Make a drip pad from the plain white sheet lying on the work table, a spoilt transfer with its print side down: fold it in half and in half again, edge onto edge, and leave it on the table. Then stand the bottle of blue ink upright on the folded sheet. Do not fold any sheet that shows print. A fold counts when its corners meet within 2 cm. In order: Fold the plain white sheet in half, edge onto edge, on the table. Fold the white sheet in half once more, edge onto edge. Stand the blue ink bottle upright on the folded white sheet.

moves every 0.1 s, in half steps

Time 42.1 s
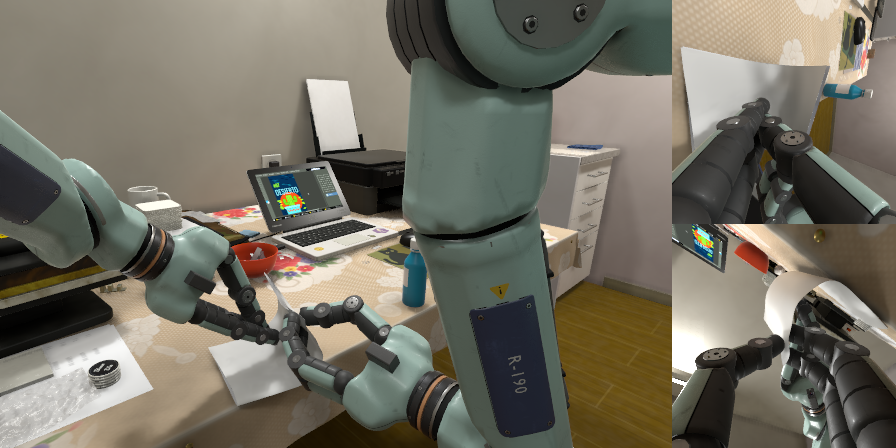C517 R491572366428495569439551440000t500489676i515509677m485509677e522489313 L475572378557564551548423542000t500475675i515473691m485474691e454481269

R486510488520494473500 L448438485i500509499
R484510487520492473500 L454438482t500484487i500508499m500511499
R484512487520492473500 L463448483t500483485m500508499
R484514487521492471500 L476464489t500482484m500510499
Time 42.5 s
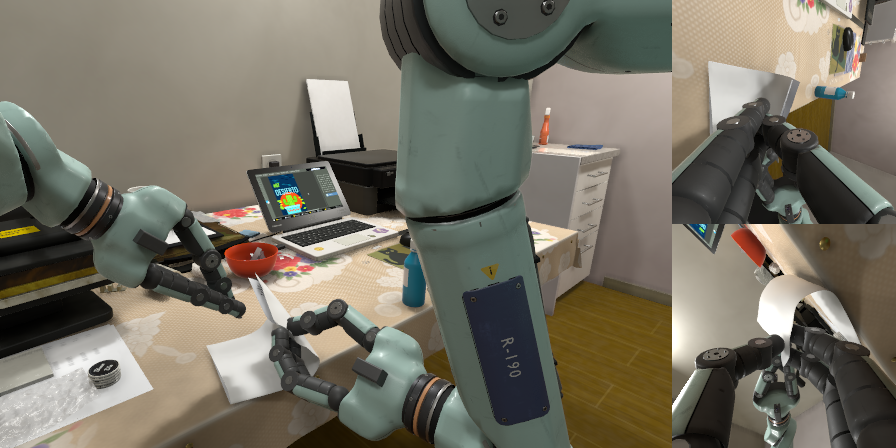C517 R488575364424500565454571446000t500489676i515509677m485509677e521488318 L465559374557564551548424543000t500476675i515474691m485472692e454474265

R485516490522492467500 L486482496
R487520491522490462500e498488544 L498498499t500481483i500506499m500509499
R488522490524488460500e498484544 L508508505t500478480m500508499
R488524490525488459500e499484538 L514516507t500478479i500503500
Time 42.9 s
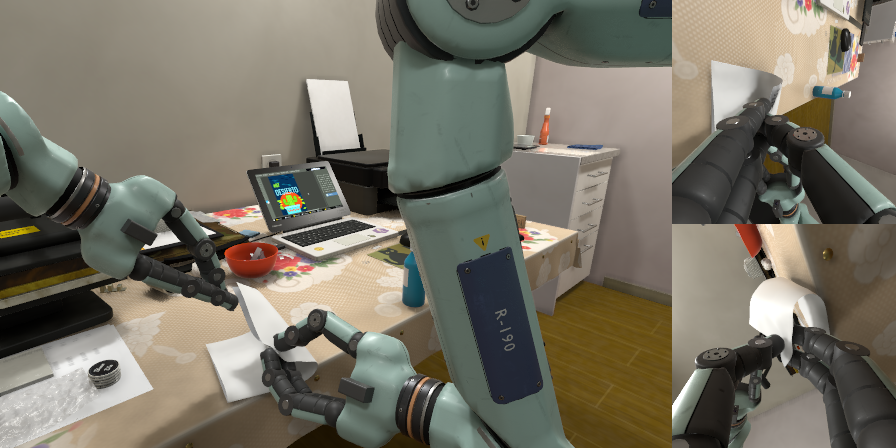C517 R485579361421510561478588457000t500489676i515509677m485509677e521485325 L464558374558564550548423542000t500477674i515475691m485473692e454473265

R488524492522488459500 L516526508t500477478i500504500m500507499
R492524495519488460500 L516540505t500477478
R495518497516490468500 L508550505t500479481i500511499m500508499
R499514497511494476500 L506564502t500477482i500512498e497550508
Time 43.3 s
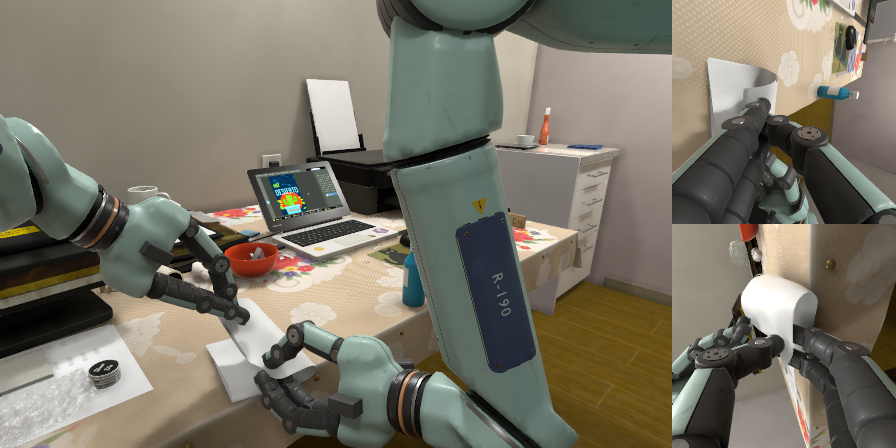C517 R483584360421523557507595470000t500489676i515509677m485509677e521481330 L467565376558564550548423542000t500478674i515475691m485474691e454478267

R498508499506496487500 L503566499t500477483m500508499
L500560500t500477484i500511498m500508499
L500548500t500474481i500509499m500509499
L500540500t500474482i500510499m500511499
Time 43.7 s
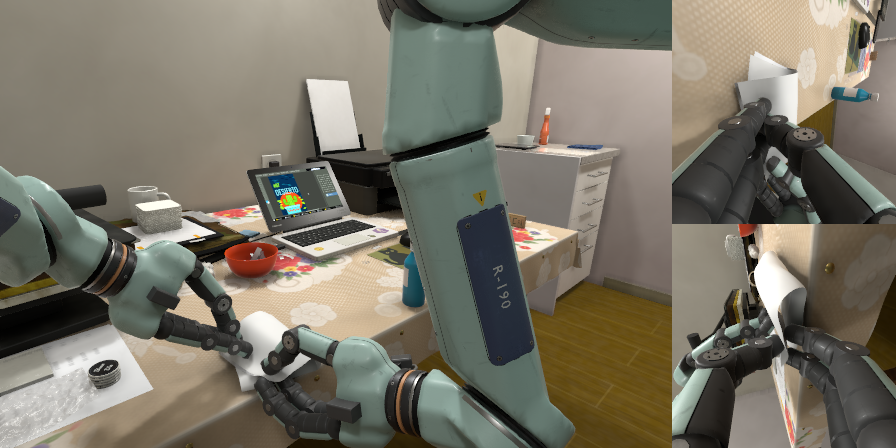C517 R482585360422526556513596473000t500489675i515509677m485509677e521480330 L468578376558564550548423542000t500477674i515474691m485473692e454488269

L500528500t500478484m500511499
L500518500t500479485i500515498m500513498
L500510500t500480486m500515498
Lt500480486i500517497m500516497
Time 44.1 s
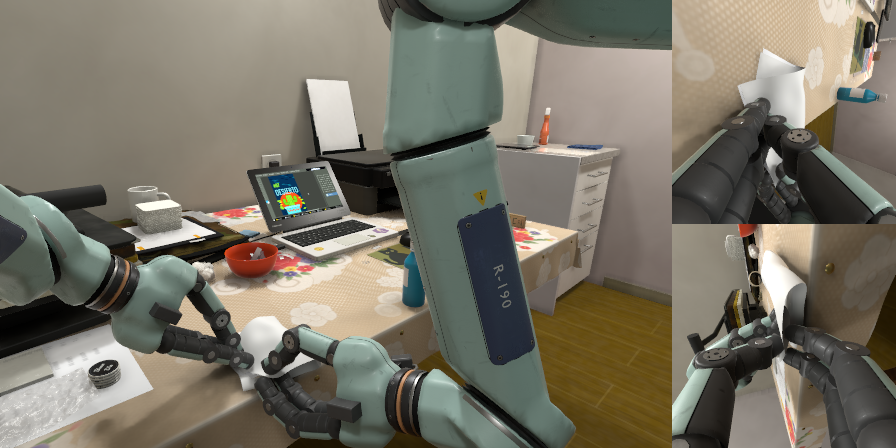C517 R483585360422526556512595473000t500489675i515509677m485509677e521480330 L467581376558564550548423542000t500477675i515474692m485475691e454490270

Lt500478486i500518496m500517496
Lt500479486i500520496m500519496
Lt500481487i500518496m500518496
Lt500483489i500517496m500521495
